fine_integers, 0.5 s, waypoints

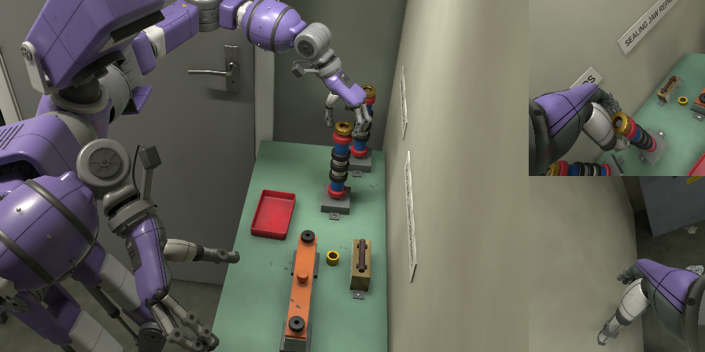R 396 -376 1258, 85 7 -52, -7 -97 -25, 96, tips 15 -12 123, 21 106 124, 4 106 125, -13 107 122. L 544 343 1034, -1 0 -100, -94 34 1, 50, tips 16 -14 125, 24 -78 126, 7 -79 126, -10 -40 61. Base. Camera 519 -823 1852, -11 75 -65, 99 15 0
39631,-37620,125829,-25772,2723,-14229,9600,1496,-1204,12306,2111,10564,12424,395,10633,12532,-1254,10668,12163,54374,34350,103420,17952,-25684,-60,4965,1596,-1377,12451,2438,-7825,12559,674,-7858,12565,-1001,-4016,6129,0,0,0

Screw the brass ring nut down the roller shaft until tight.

39680,-37616,125795,-25747,2710,-14283,9600,1492,-1201,12307,2112,10562,12425,393,10631,12533,-1256,10666,12164,54513,34278,103433,27355,-15275,-63,5051,1537,-1417,12448,2438,-7911,12559,672,-7929,12561,-1001,-4005,6569,-6,18,-1
